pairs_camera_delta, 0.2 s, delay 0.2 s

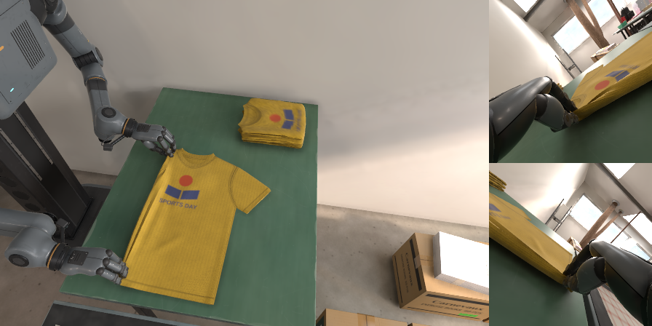R -325 283 826, 48 60 63, 87 -22 -45, 0, tips 17 36 124, 24 51 125, 6 53 126, -13 48 121. L -260 -35 1081, 48 60 64, -87 23 44, 0, tips 17 -36 124, 24 -52 125, 6 -53 125, -13 -48 121. Base. Camera 858, 2 -63 -78

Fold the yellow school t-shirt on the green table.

R: position x=+0 y=+0 z=+0 grip=+18 thumb thumb_x=+0 thumb_y=-10 thumb_z=-1 index index_x=+2 index_y=+18 index_z=+0 middle middle_x=+0 middle_y=+15 middle_z=-1 ring ring_x=-2 ring_y=+20 ring_z=+0 | L: position x=+0 y=+0 z=+0 rotation rx=+0.0 ry=+0.0 rz=+0.0 grip=+16 thumb thumb_x=+0 thumb_y=+10 thumb_z=-1 index index_x=+2 index_y=-16 index_z=+0 middle middle_x=+0 middle_y=-14 middle_z=+0 ring ring_x=-2 ring_y=-21 ring_z=+0
